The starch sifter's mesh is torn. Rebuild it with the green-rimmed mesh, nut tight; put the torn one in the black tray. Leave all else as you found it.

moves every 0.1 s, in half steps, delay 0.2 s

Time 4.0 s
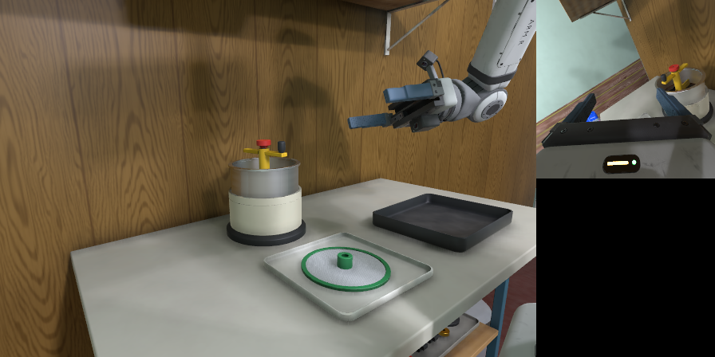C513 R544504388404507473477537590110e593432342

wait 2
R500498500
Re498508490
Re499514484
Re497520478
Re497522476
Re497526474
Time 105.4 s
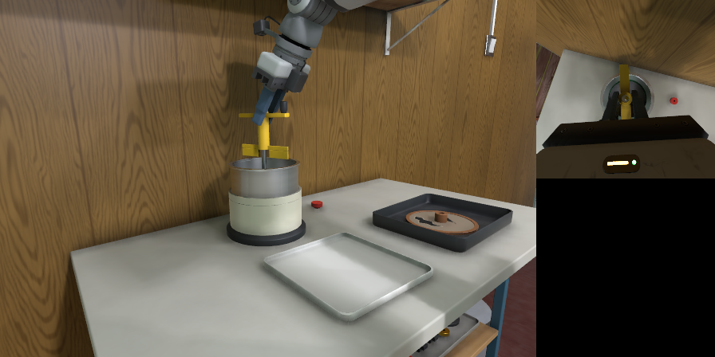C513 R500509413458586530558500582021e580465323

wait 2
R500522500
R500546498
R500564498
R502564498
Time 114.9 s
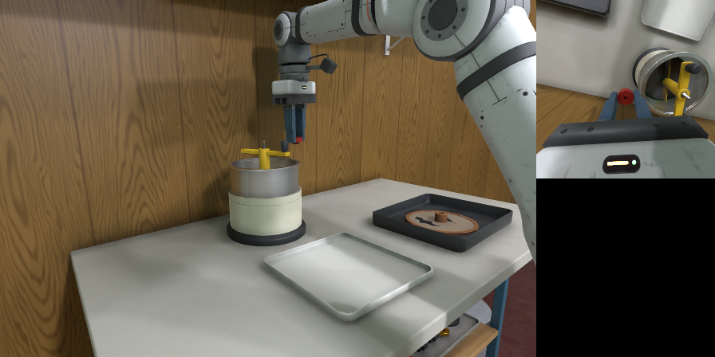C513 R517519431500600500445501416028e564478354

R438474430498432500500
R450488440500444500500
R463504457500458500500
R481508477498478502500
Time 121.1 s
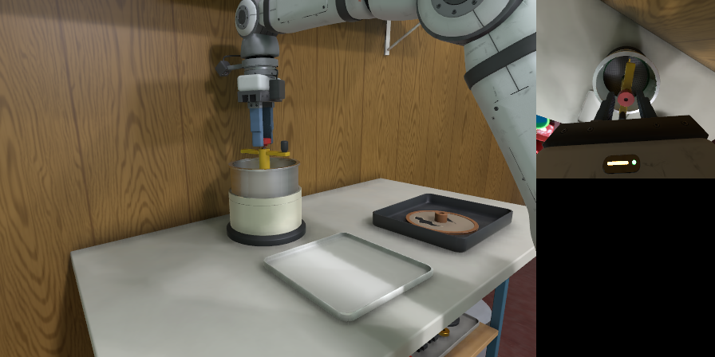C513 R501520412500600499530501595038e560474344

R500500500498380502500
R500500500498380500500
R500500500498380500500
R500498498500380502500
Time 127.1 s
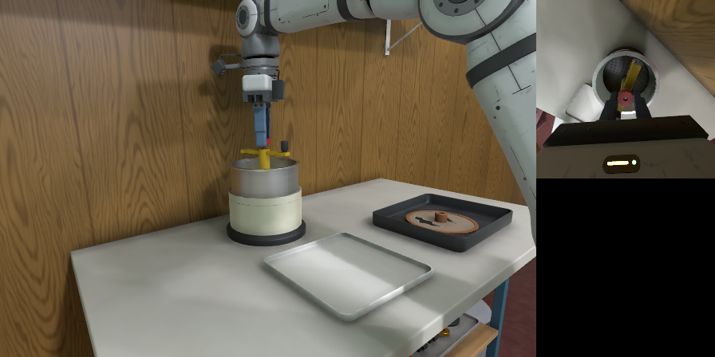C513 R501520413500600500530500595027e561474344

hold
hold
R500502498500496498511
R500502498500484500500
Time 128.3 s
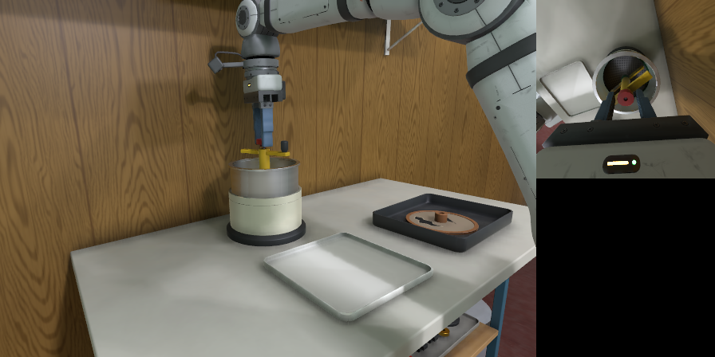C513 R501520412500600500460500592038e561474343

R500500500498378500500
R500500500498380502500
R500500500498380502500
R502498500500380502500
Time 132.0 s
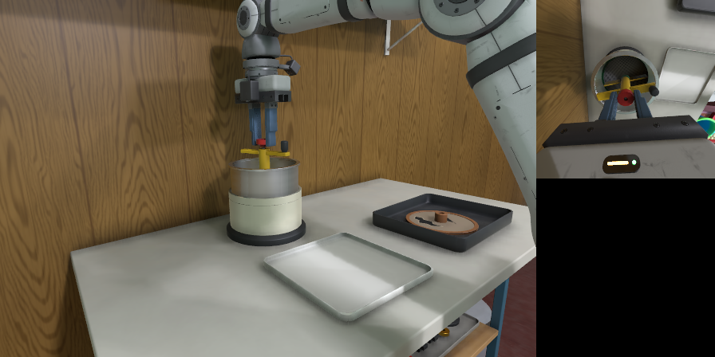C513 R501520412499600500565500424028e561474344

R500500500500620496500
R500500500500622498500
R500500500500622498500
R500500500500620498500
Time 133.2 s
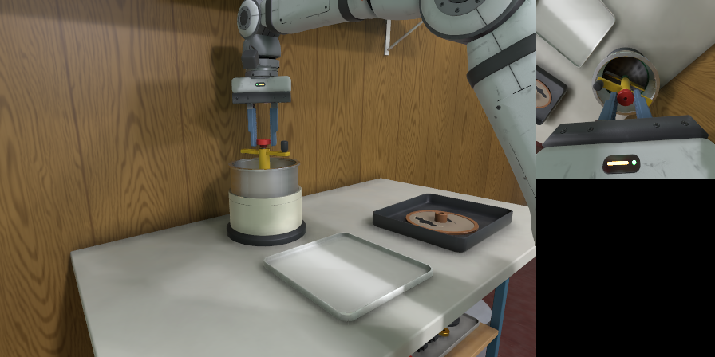C513 R501520412499600499402499522028e561474343

R500500500500620498500
R500500500500622496500
R500500500500622496500
R500500500500620498500
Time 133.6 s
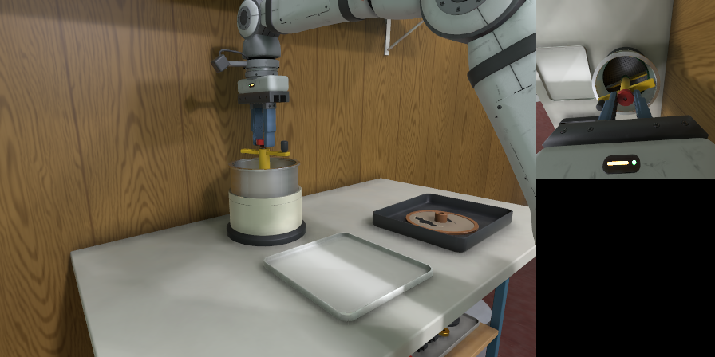C513 R501520412499600500450500587028e561474343

R500500500500620498500
R500500500500614498500
R500500500500576498500
R500500500500532500500
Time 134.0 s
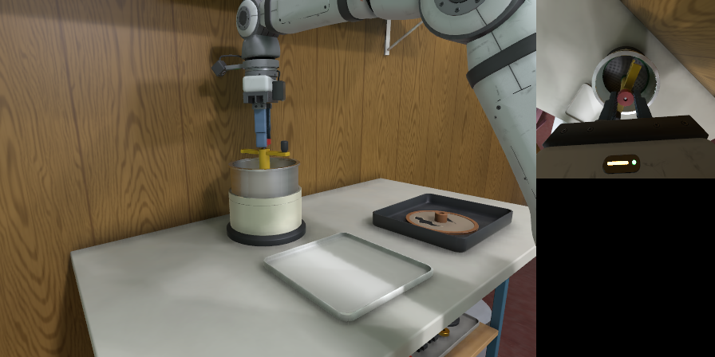C513 R501520412500600500530500595028e561474344

hold
hold
R500500500500496500510
R500500500500484500500
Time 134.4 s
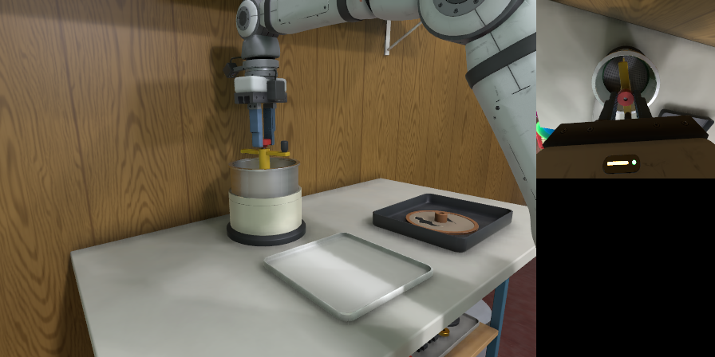C513 R501520412500600499560501580028e561474344

R500500500500446500500
R500500500500408500500
R500500500498384502500
R500500500498380502500
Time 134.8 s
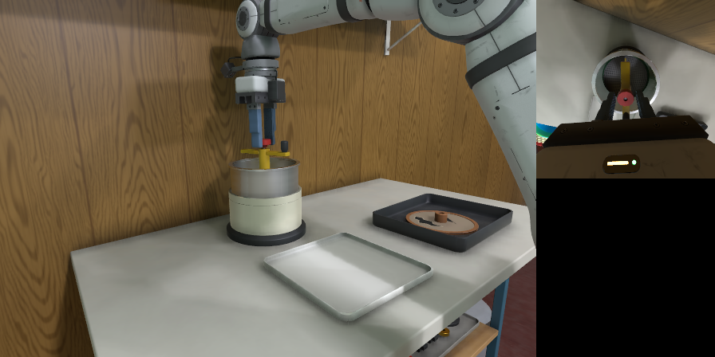C513 R501520413500600500540500592038e561474344

R500500500498380502500
R500500498500380500500
R500500498500380500500
R500500500500378502500
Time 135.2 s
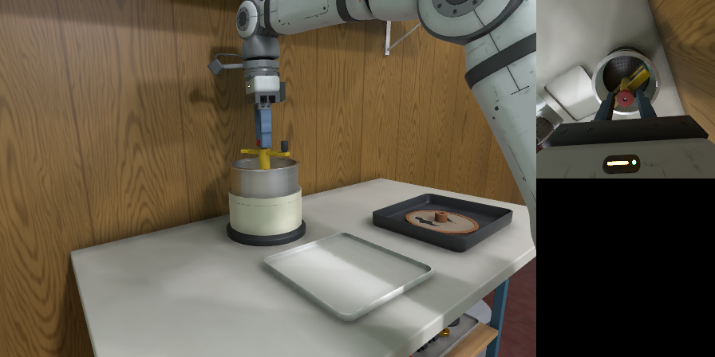C513 R501520413500600499470501595038e561474344

R500498500498378502500
R502498500498380500500
R500500500498380500500
R500500500498380502500
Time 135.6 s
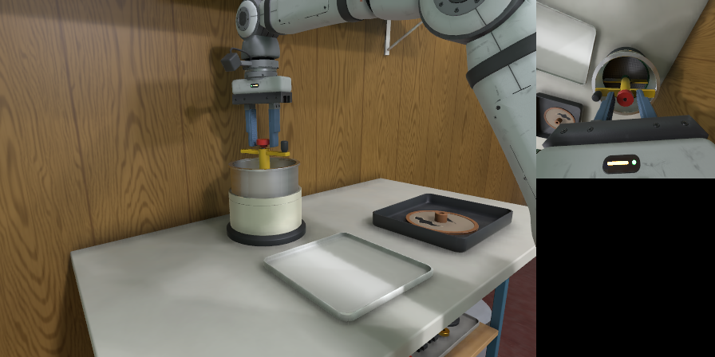C513 R501520412500600500409500541038e561474343

R500500500498380502500
R500500500500380502500
R500500500500380500500
R500500500500378500500
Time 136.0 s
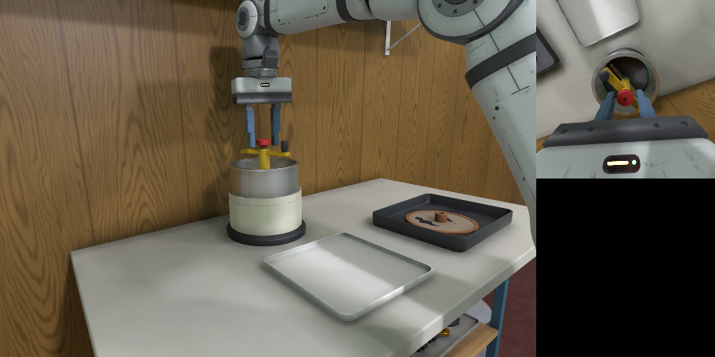C513 R501520412500600499408499461038e561474344

R500500500498378500500
R500500500498380502500
R500498500498380502500
R500498500500380502500
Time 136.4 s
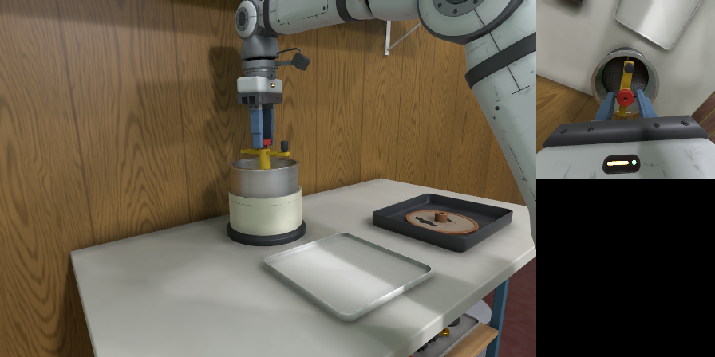C513 R501520412500600499477499403038e560474344

R500500500500380502500
R500500500500380500500
R502500500498380500500
R500500498498378500500
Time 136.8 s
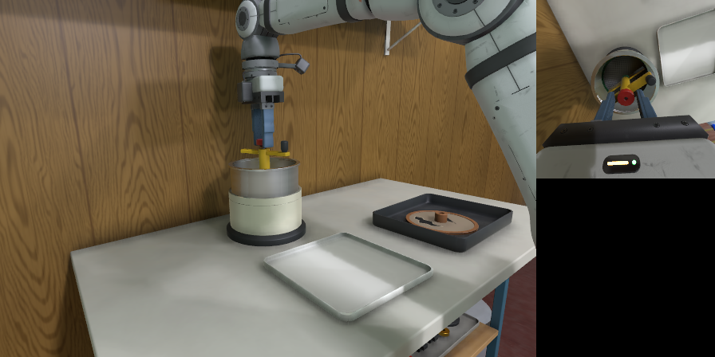C513 R501520413500600500547500412038e561474344

R500500500498378502500
R500498500500380502500
R500498500500380502500
R500500500500388502500
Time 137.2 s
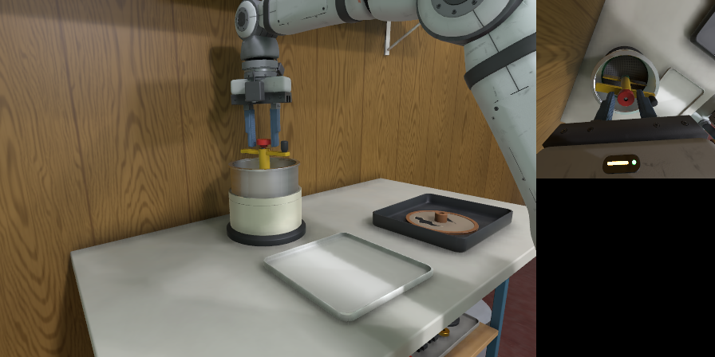C513 R501520412500600499597500476038e560474344

R500500500498426500500
R502500500498468500500
R500500500500494500500
hold
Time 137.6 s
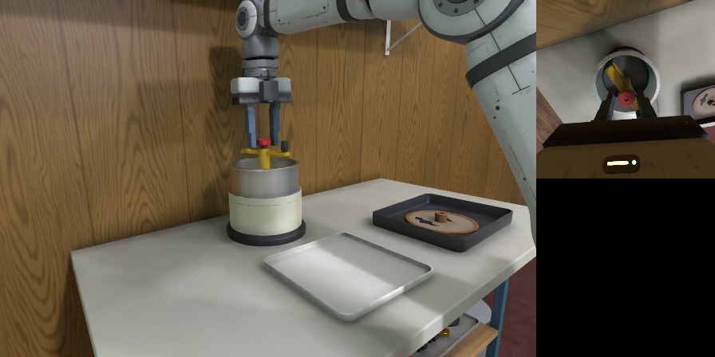C513 R501520412500600500589500546038e561474344

hold
R500500500500504500484
R502500500500516500500
R500500500500554500500
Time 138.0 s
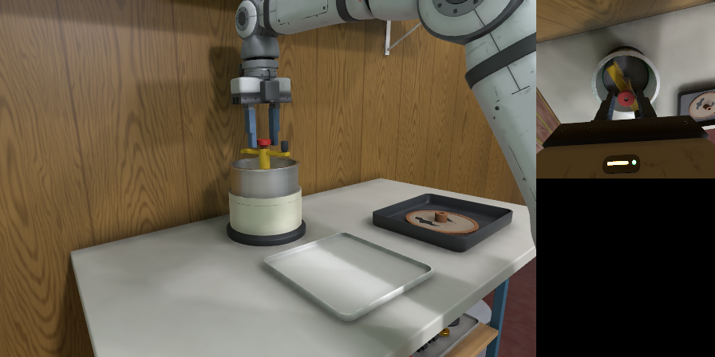C513 R501520412500600500588500548038e561474344

R500500500500592500500
R500500498500614498500
R500500498502620498500
R500500498502622498500
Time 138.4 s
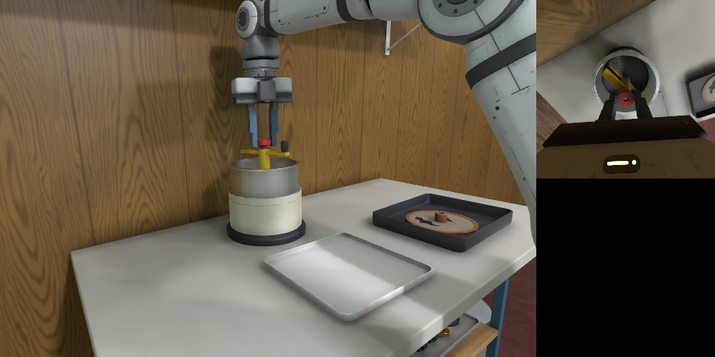C513 R501520413500600499599500517029e561474344

R500500498502622498490
R500500498500620498500
R498500498500620498500
R498500498500620498500
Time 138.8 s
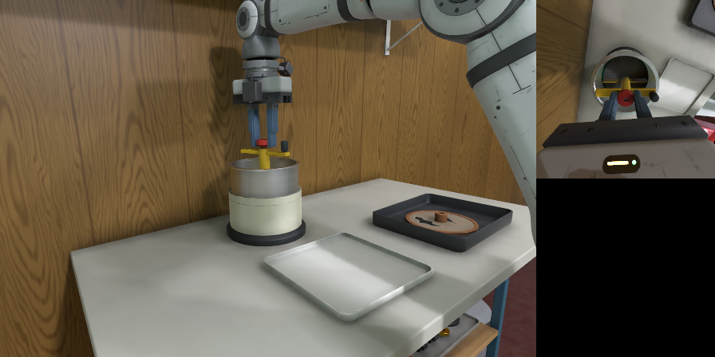C513 R501520413500600500579500438028e561474343

R498500500500620498500
R498500500500620498500
R498500500500622498500
R498500500502622498500
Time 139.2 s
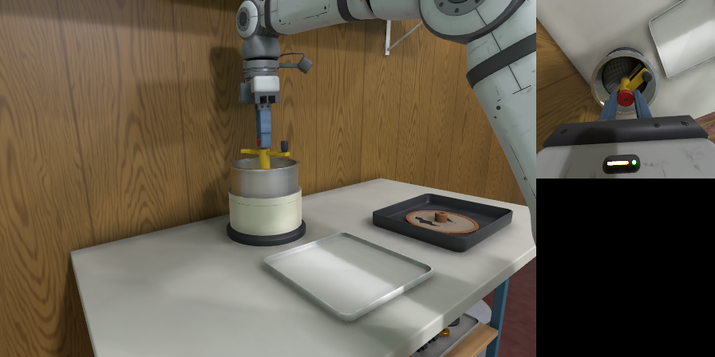C513 R501520412500600500508500400028e561474344

R498500500502620498500
R498500500502620498500
R498500500502620498500
R500500500502620498500
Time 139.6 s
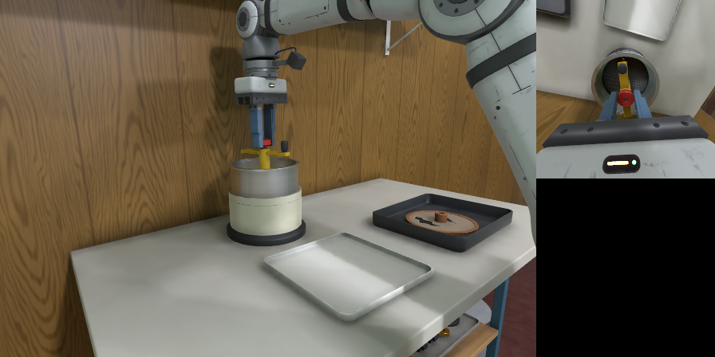C513 R501520412500600499432499427028e561474344

R500500500502620498500
R500500500502622496500
R500500500500622496500
R500500500500620496500
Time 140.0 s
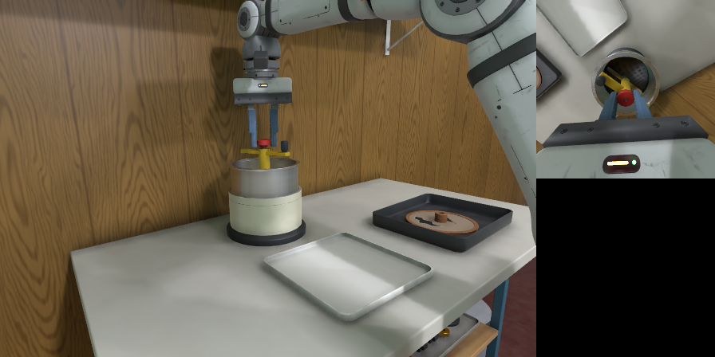C513 R501520412499600499400499501028e561474343

R500500500500620498500
R500500500500620498500
R500500500500622498500
R500500500500622498500
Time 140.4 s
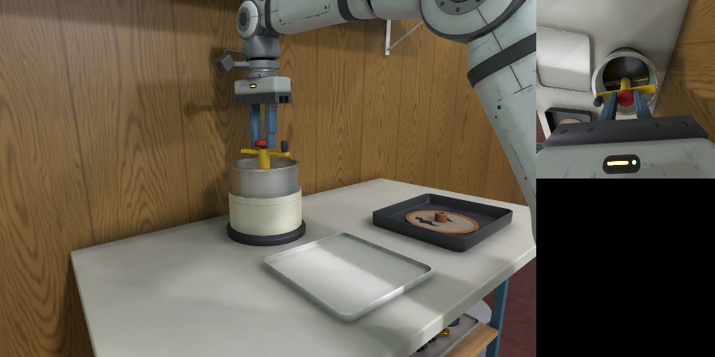C513 R501520412499600500433499574028e561474343

R500500500500620498500
R500500500500620498500
R500500500500614498500
R500500500500576498500
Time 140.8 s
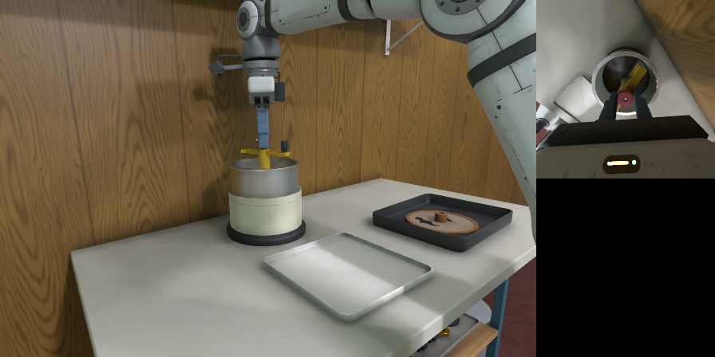C513 R501520412499600500510500599028e561474343

hold
hold
hold
R500500498500496500510
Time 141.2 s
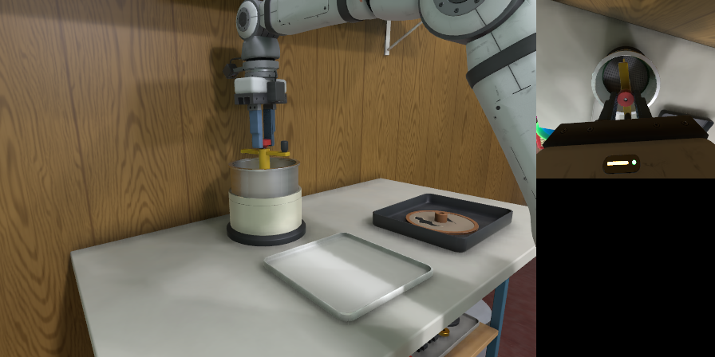C513 R501521413500600500560501580028e561474344

R500500498500484500500
R500500498500448500500
R500500500500412500500
R500498500498390500500
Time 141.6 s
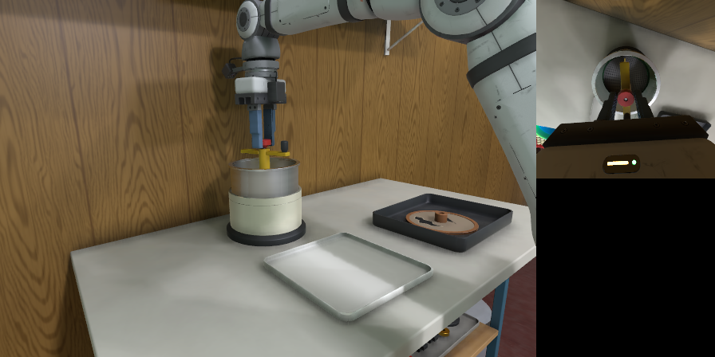C513 R501521412499600500554501584036e561474343

R500498500498384500500
R500500500498384500500
R502500500500384502500
R500500500498384502500
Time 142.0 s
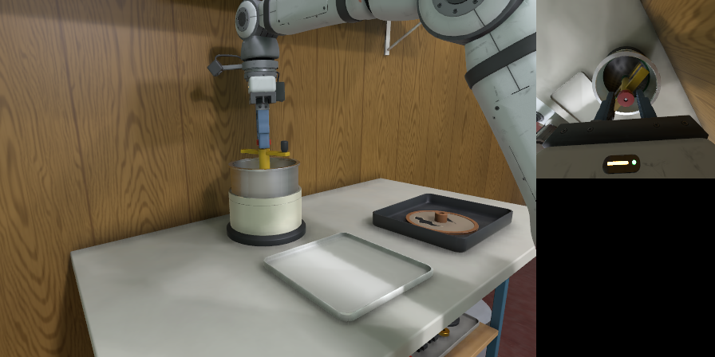C513 R501520412500600499482501598038e561474344

R500498500498384502500
R500500500498384500500
R500500500500384500500
R500498500500384502500
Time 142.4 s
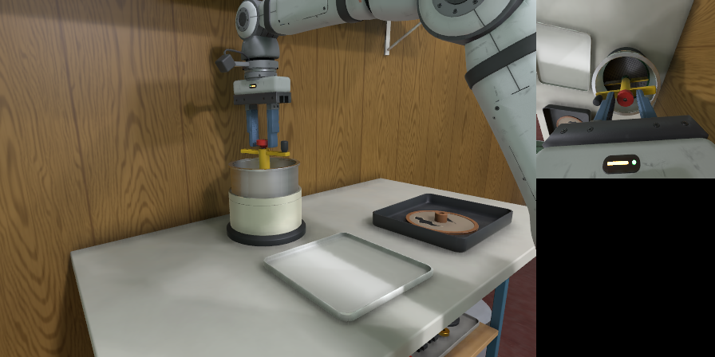C513 R500520412500600499417500556038e561474344

R500498500498384502500
R502498500498386502500
R500500500500386500500
R500500500500384500500
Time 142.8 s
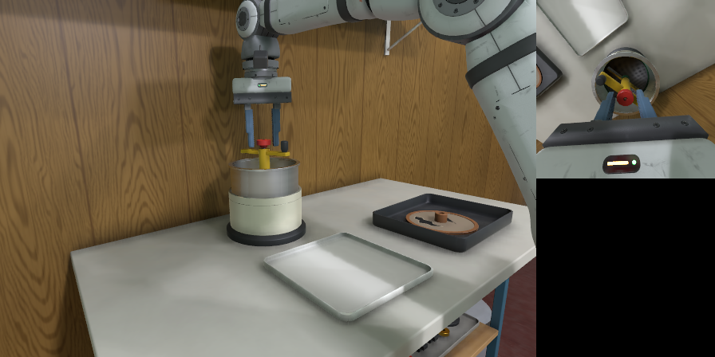C513 R501520412500600499402500480038e561474344

R500500500500384500500
R500500500498384502500
R500500500498384502500
R500498500498384500500
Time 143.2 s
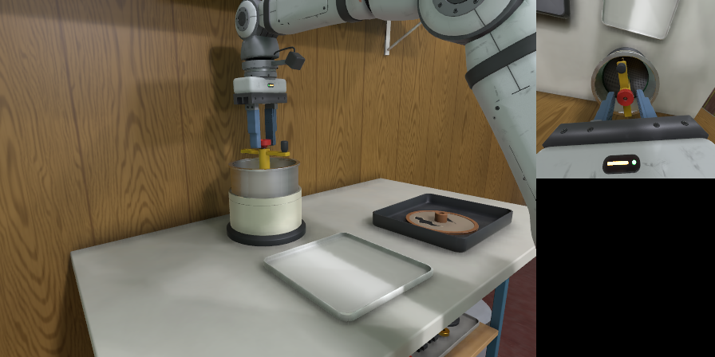C513 R501520413500600500446500416038e561474344

R500500500500384500500
R500500500500384502500
R502498498500384502500
R500498500498384500500
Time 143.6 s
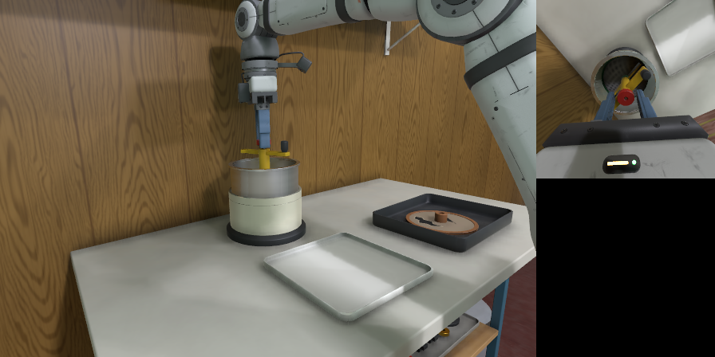C513 R501520413500600500523500403038e560474344

R500500500498384500500
R500500500498384502500
R502498500500384502500
R500498500500384502500
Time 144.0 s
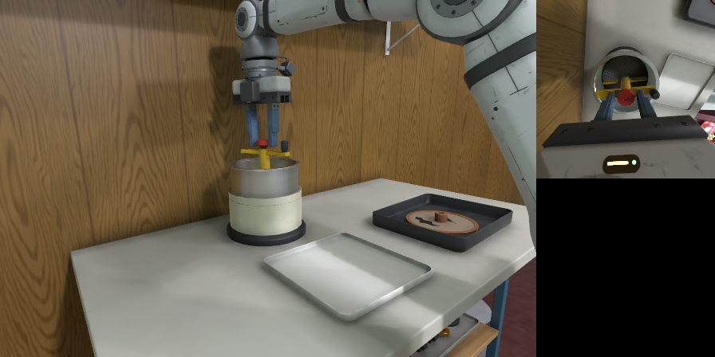C513 R501520413500600499586499449038e560474344

R498500500500392500500
R500500500498430500500
R500500500500470500500
hold
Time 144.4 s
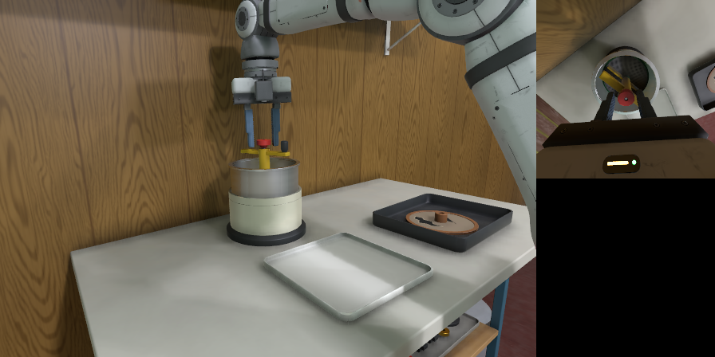C513 R501520412500600500598500522038e561474344

hold
hold
R502500500500506500480
R502500498500516500500
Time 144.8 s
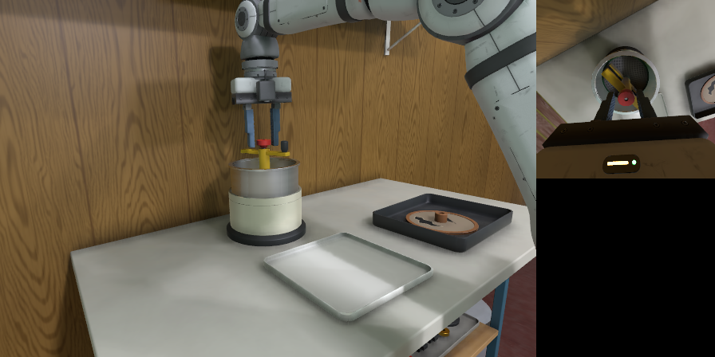C513 R501520413500600500596500527038e560474344

R500498498500552500500
R500498500500592500500
R500498500500614500500
R500498500502620498500
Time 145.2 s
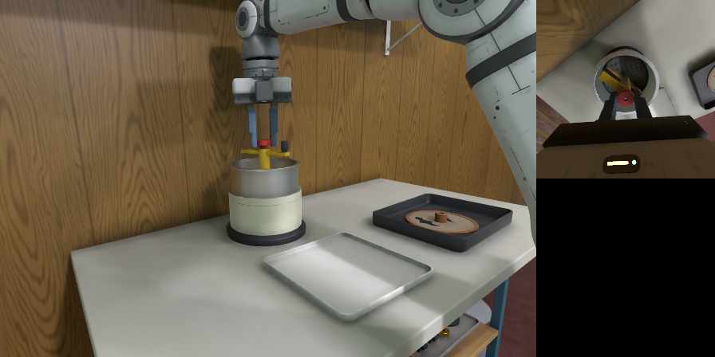C513 R501520412500600500600500505028e561474343

R500498500502620498500
R500498500502620498500
R500498500500620498500
R500498500500620498500
